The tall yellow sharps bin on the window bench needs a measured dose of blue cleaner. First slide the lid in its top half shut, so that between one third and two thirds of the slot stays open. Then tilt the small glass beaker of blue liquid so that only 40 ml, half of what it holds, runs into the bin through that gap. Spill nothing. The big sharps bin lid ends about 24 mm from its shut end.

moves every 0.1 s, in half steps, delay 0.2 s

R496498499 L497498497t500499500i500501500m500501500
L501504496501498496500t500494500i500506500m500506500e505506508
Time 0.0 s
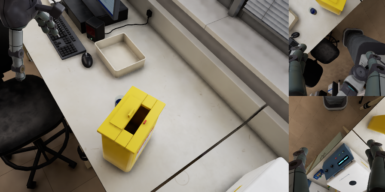C556 R489606233500600500518500598126t500425646i512574647m488574647e415572176 L452596342500600500482500402126t500575645i512426647m488426647e371575371

L512514496503492493500t500488500i500512500m500512500e513518522
R497496497 L524530494503486486500t500488500i500512500m500512500e514522525
L537546493505480481500t500490500i500511500m500511500e517528530
L544554491507478477500t500493500i500511500m500511500e514526526
L547556490505476474500t500495500i500504500m500504500e505516515
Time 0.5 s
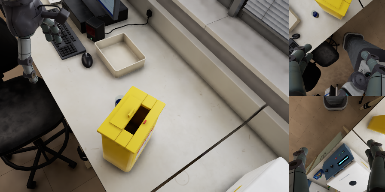C556 R490606233500600500518500598126t500425646i512574647m488574647e415572176 L457601341507600502490503401107t500563646i512439647m488439647e373578374

L548560491506474472500t500495500i500504500m500504500e509516516
L549560489506474472500t500501500i500501500m500501500e518518520
L551562489508474473500t500497501i500508500m500508500e518508509
L551560489508474473500t500501500i500502500m500502500
L551562489509474471500t500498500e523494496
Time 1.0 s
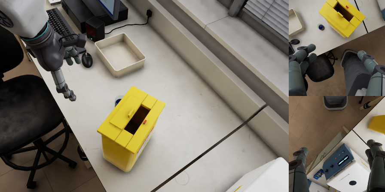C556 R489606232500600500518500598126t500425646i512574647m488574647e415572176 L471618339528595513515509401093t500557646i512446647m488446647e376583380

L549560489507474471500t500488499i500507500m500507500e533498502
L551564489506474472500t500498499i500499500m500499500e541488492
L551562489506474472500t500496500i500503500m500503500e552484487
L551562489508474473500t500504500i500496500m500496500e568492489
L551562489508474473500e577492482
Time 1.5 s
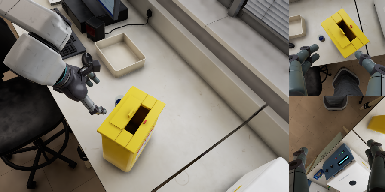C556 R489606233500600500518500598126t500425646i512574647m488574647e415572176 L486635338545585528541509409081t500550646i512451647m488451647e384581378

L548560491506474472500e580492475
L547554490505476474500e585500479
L535540492505482481500e572508484
L524530494503488486500e554508486
L510514495502494490500e531506492
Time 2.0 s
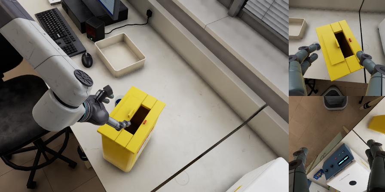C556 R490606232500600500518500598126t500425646i512574647m488574647e415572176 L501651336555571545562502421087t500553646i512449647m488449647e404579373

L501502498
hold
hold
hold
hold
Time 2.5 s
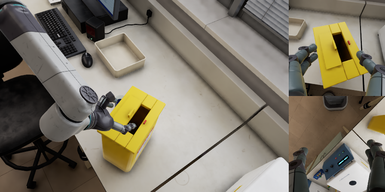C556 R489606233500600500518500598126t500425646i512574647m488574647e415571176 L503655336557567548565500424087t500553646i512449647m488449647e411580372

hold
L495494496
hold
hold
hold
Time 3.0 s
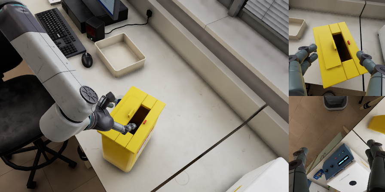C556 R490606233500600500518500598126t500425646i512574647m488574647e415572176 L503654335557567548565500424087t500553646i512449647m488449647e411580372

hold
L514498508
L533500515
L548510520502502501500
L554522522
L540534513
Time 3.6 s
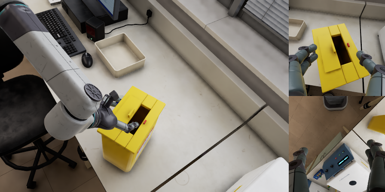C556 R489606232500600500518500598126t500425646i512574647m488574647e415572176 L507655337556567548565500424087t500553646i512449647m488449647e413580372

L520540497
L513532488e533512491
L512518485e529518496
L514506486e526518499
L516500487e522514498
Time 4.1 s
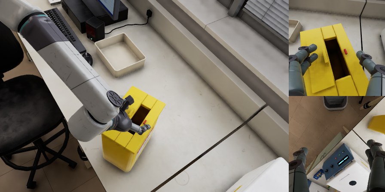C556 R490606233500600500518500598126t500425646i512574647m488574647e415571176 L517664339557567548564501424087t500553646i512449647m488449647e422583369

L518496487
L518498486
R497498497 L516496487e518506492
L513496488e517512500
L507496494
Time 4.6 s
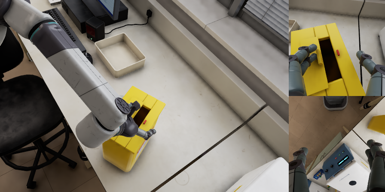C556 R489606233500600500518500598126t500425646i512574647m488574647e415572176 L522665336557567548565501424088t500553646i512449647m488448647e427585367

hold
hold
Lm500501499
hold
hold
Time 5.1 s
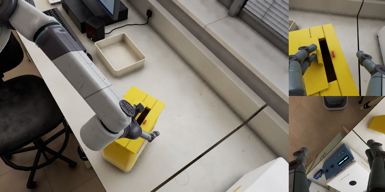C556 R489606233500600500518500598126t500425646i512574647m488574647e415571176 L524665335557567548564500424088t500553646i512449647m488447647e429587367

L494478500
L488460504m500500501
L481446512500502500500
L473442522500504500500
L459450546501506498500
L450468564501510496500
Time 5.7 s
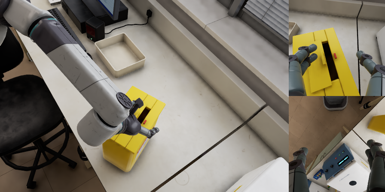C556 R490607232500600500518500598126t500425646i512574647m488574647e415571176 L522658336557567548564501423088t500553646i512449647m488448647e425586370

L455484558501510496500
L464490544501508496500e450568558
L471492536503506499500e462572550
L472494534503504499500e462576545
L470492534503504497500e458570538
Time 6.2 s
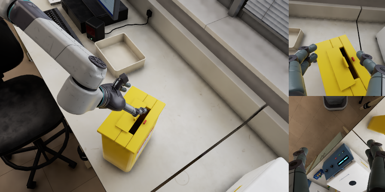C556 R489606233500600500518500598126t500425646i512574647m488574647e415572176 L512651350563565543557499418088t500553646i512449647m488448647e406598387

L471494532503506497500e450540524
L471494532503508499500e440494507
L469494536501506498500e434468494
L469494536501506498500e431464491
L463500546501508498500
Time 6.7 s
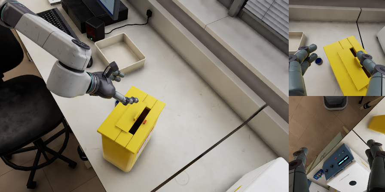C556 R490606233500600500518500598126t500425646i512574647m488574647e415572176 L505650359567563540552500414088t500553646i512449647m488448647e393610395

L449512566501512496500
L441530576502516494500
L442552574502518494500
L451570561502516494500
L462584550501514496500
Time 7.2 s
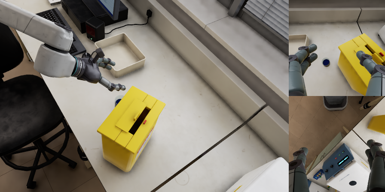C556 R490607233500600500518500598126t500425646i512574647m488574647e415572176 L494654374572560534543499410088t500553646i512449647m488448647e366600389

L471594536501514496500
L479600526501512496500
L484600515501510496500
L485602511501510496500
L488604510503510499500
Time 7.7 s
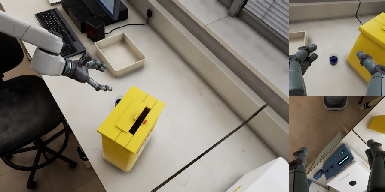C556 R490607233500600500518500598126t500425646i512574647m488574647e415572176 L485677387579556524530499405088t500553646i512448647m488448647e355603387

L488600508503508499500e508576524
L491598507501508498500e497590520
L492586503501506498500e493590512
L492570503503506499500e492576505
L493550502e491558501
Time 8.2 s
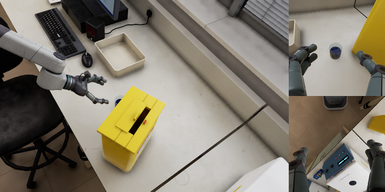C556 R489606233500600500518500598126t500425646i512574647m488574647e415572176 L483705390582554518521499402088t500553646i512448647m488448647e356624393

L496528500500502500500e494534500
L496510500e500512500
Le502500501
hold
hold
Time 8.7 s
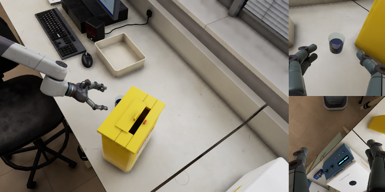C556 R489606233500600500518500598126t500425646i512574647m488574647e415572176 L482718390583553515518500402088t500553646i512448647m488448647e354637394

L512510502
L526524504e527542508
L542536507501500498500e531560509
L548542509t500497500i500502500m500502500e540562507
L545536506t500495500i500504500m500504500e544544508
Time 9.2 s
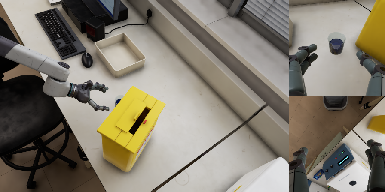C556 R489606232500600500518500598126t500425646i512574647m488574647e415572176 L485721391583553515518500402088t500553646i512448647m488448647e356640395

L533528504e540526507
L526520504i500504500m500504500e537518505
L525516503i500504500m500504500
L525516503t500499500i500504500m500504500
L520512503t500498500m500504500
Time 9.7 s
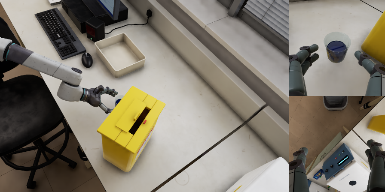C556 R490606233500600500518500598126t500425646i512574647m488574647e415572176 L496730393584553516518500402079t500549646i512452647m488451647e366651396

L513506500t500497500
Li500503500m500502500
Lt500500499i500501500
Lt500499500i500502500m500502500
Lt500493499i500506499m500507499
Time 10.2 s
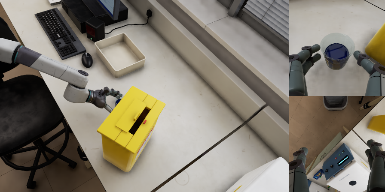C556 R490607233500600500518500598126t500425646i512574647m488574647e415572176 L501734394584553516518500402073t500546646i512456647m488456647e372653397

Lt500495500i500505500m500504500
Lt500491500i500509500m500508500
Lt500489500i500512500m500511500
Lt500488500i500512500m500512500
Lt500492500i500507500m500508500
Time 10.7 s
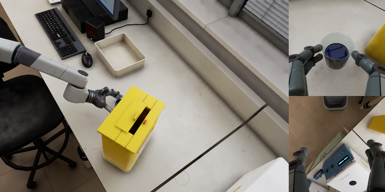C556 R489606233500600500518500598126t500425646i512574647m488574647e415572176 L501733394584553516518500402061t500540645i512462647m488462647e372653397

Lt500494499i500503499m500503499
Lt500488497i500507498m500507498
Lt500483496i500511497m500511497
Lt500484496i500512497
Lt500483496i500514497m500514497
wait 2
L496478499
L496460499
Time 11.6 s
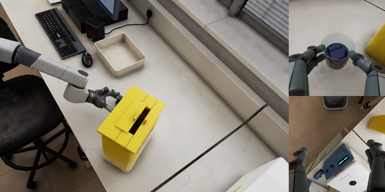C556 R490606233500600500518500598126t500425646i512574647m488574647e415572176 L501734394584553516518500402050t500534646i512468647m488467646e372653397

L498442499
L497430501
L498418506499500502500
L496412511497500503500
L496402516495498502500
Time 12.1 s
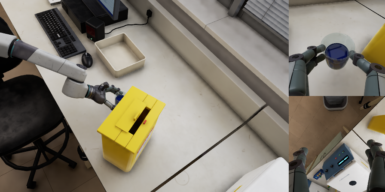C556 R490606233500600500518500598126t500425646i512574647m488574647e415572175 L501723395583553516518500402050t500534646i512468647m488467646e370646398

L496390522495498502500e485430494
L498388523495500502500e484432492
L498384523496500500500e483438489
L497388520496500500500e476462489
L496388522495500502500
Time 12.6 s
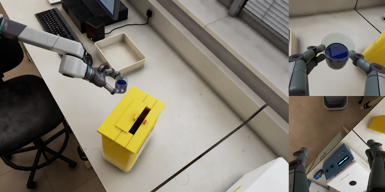C556 R490607233500600500518500598126t500425646i512574647m488574647e415572176 L500697400581556514519497402050t500534646i512468647m488467646e365628397

L496388522493500502500
L496386522493500502500
L496388522495500502500
L496390518494500504500e499506502
L497390507492498503500e509502504
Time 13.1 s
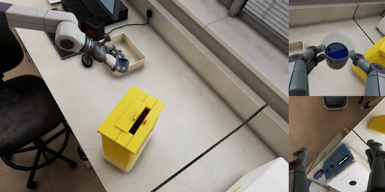C556 R490606233500600500518500598126t500425646i512574647m488574647e415572176 L500668406580559511520492402050t500534646i512468647m488467646e359622394

L500400487492498505500e519494505
L503434452489498507500
L505474419486498508500
L508498400486498510500
L508508400486498508500
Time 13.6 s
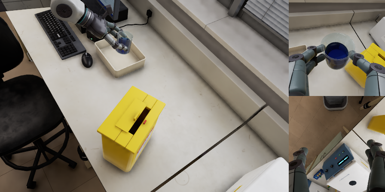C556 R489606233500600500518500598126t500425646i512574647m488574647e415572175 L500644405577563508521486403050t500534646i512468647m488467646e362621395

L507512402486498508500
L507512402486498508500
L508512398486500508500
L507514398486500508500e550510508
L508514400486498510500e556518510
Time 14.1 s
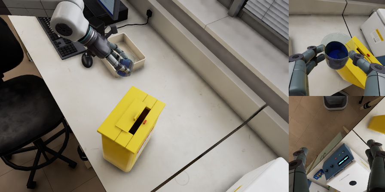C556 R490606233500600500518500598126t500425646i512574647m488574647e415572176 L503646378572570500525475406050t500534646i512468647m488467646e369617396

L508514400486498510500
L507510402488498508500
L506512400486500508500
L506512404486500508500
L506512404486498508500
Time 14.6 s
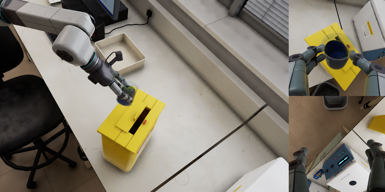C556 R490606233500600500518500598126t500425646i512574647m488574647e415572176 L506651351566575492529466411050t500534646i512468647m488467646e385621398

L505510412489498507500
L506508423492500505500
L502506443492500505500
L500502461
L496498481
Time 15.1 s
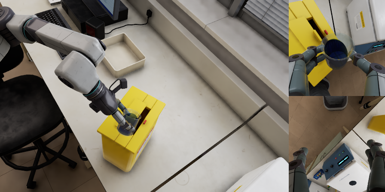C556 R490606233500600500518500598126t500425646i512574647m488574647e415572176 L508655328561578485532458415050t500534646i512468647m488467646e405633397

L497496492500500500500
hold
hold
L498498499492500503500
L497502501484500509500
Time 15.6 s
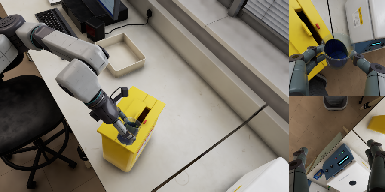C556 R489606233500600500518500598126t500425646i512574647m488574647e415572175 L509656323559579483533457416050t500534646i512468647m488467646e410637396

L497502501481498510500
L496500500481500510500
L497498501484500509500
L498498499488500508500
L499498497492500505500
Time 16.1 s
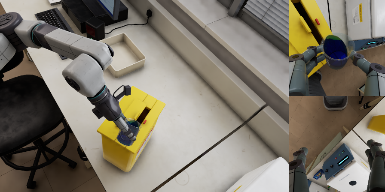C556 R490606233500600500518500598126t500425646i512574647m488574647e415572176 L509657323554580473537449422050t500534646i512468647m488467646e408635397

L497496497492500503500
L496496499492500503500
L497496501495500502500
L497496501495500502500
L496496499494500504500
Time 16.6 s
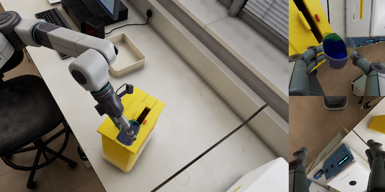C556 R490606233500600500518500598126t500425646i512574647m488574647e415572175 L509658323549580466540444427050t500534646i512468647m488467646e407635397

L496498499494500504500
L498498499495500502500
L498496499495500502500
L496496499494500504500
L496496499494500504500
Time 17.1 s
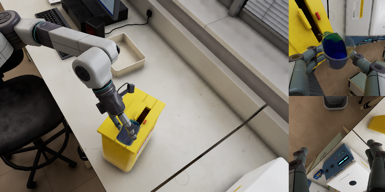C556 R490606233500600500518500598126t500425646i512574647m488574647e415572175 L509658323547579461542441430050t500534646i512468647m488467646e406634397

L498498499495500502500
L498498499495500502500
L498496499493500502500
L498496499495500502500
L496496499495500502500
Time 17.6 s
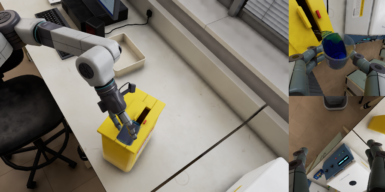C556 R490606233500600500518500598126t500425646i512574647m488574647e415572175 L509658323544579457544439434050t500534646i512468647m488467646e406634397

L496496499495500502500
L498498499494500504500
L498498499494500504500
L496498499495500502500
L496496499495500502500
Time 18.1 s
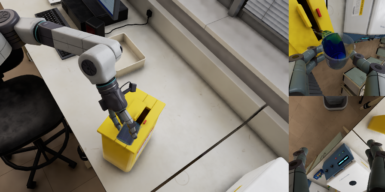C556 R489606233500600500518500598126t500425646i512574647m488574647e415572175 L509658324542578453545437437050t500534646i512468647m488467646e405634397

L496496499
L498498499497500503500
L498498499495500502500
L498498499495500502500
hold
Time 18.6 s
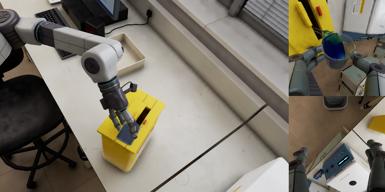C556 R489606233500600500518500598126t500425646i512574647m488574647e415572175 L509658324540577450547436440050t500534646i512468647m488467646e405634397

L496496499497500501500
L496496499495500502500
hold
L498498499497500501500
hold
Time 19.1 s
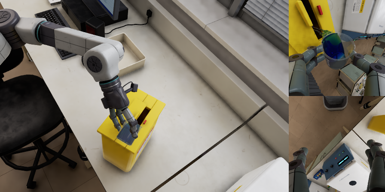C556 R490606233500600500518500598126t500425646i512574647m488574647e415572175 L509659324539575447548434442050t500534646i512468647m488467646e405634397

L496496499
hold
hold
hold
hold
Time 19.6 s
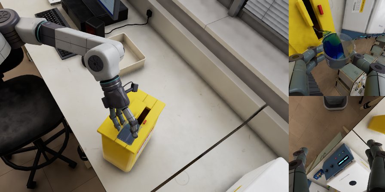C556 R490606233500600500518500598126t500425646i512574647m488574647e415572175 L509659324538575446549434443050t500534646i512468647m488467646e405633397

L497494497508500497500
L496492494514500492500
L492492493522500487500
L493490491527500485500
L493490491530500482500
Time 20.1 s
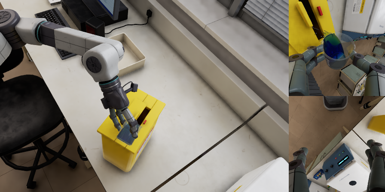C556 R490606233500600500518500598126t500425646i512574647m488574647e415572175 L509659324540576450547436440050t500534646i512468647m488467646e405634397

L494490493530500482500
L494488500533500480500
L494484504535500481500
L495484509535500481500
L492486514533500480500
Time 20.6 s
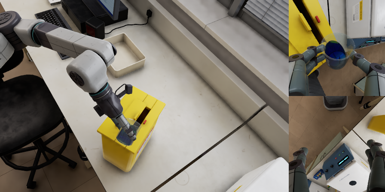C556 R490606233500600500518500598126t500425646i512574647m488574647e415572175 L509657323553580471537448423050t500534646i512468647m488467646e407635397

L492488521534500479500
L492490522534500479500
L492490522535500481500
L492492522532500482500
L493492519530500482500
